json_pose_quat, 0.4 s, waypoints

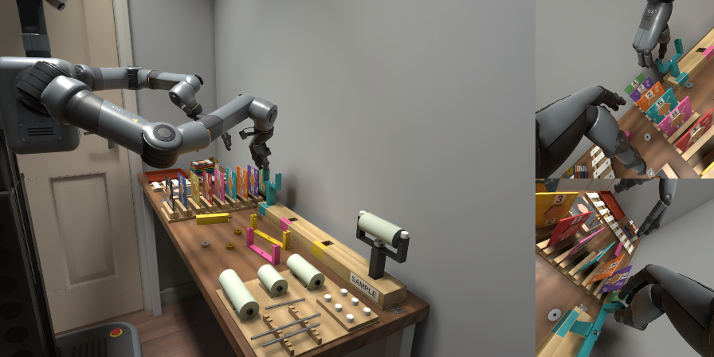R 690 -133 167, 31 -7 -95, 0 100 -7, 20, tips 17 29 124, 25 65 125, 6 65 125, -13 40 67. L 558 47 206, 0 0 -100, -99 12 0, 96, tips 17 13 122, 29 -106 123, 6 -107 125, -18 -107 121. Base. Camera 201 -1204 476, 41 87 -29, 91 -42 2
{"right": {"position": [0.690, -0.133, 0.167], "rotation": [0.156, -0.008, 0.987, -0.035], "gripper": 0.020, "thumb": [0.017, 0.029, 0.124], "index": [0.025, 0.065, 0.125], "middle": [0.006, 0.065, 0.125], "ring": [-0.013, 0.040, 0.067]}, "left": {"position": [0.558, 0.047, 0.206], "rotation": [0.000, -0.662, 0.749, -0.001], "gripper": 0.096, "thumb": [0.017, 0.013, 0.122], "index": [0.029, -0.106, 0.123], "middle": [0.006, -0.107, 0.125], "ring": [-0.018, -0.107, 0.121]}, "base": [0.000, 0.000, 0.000]}

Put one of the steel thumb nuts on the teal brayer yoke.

{"right": {"position": [0.690, -0.133, 0.182], "index": [0.025, 0.066, 0.125]}}
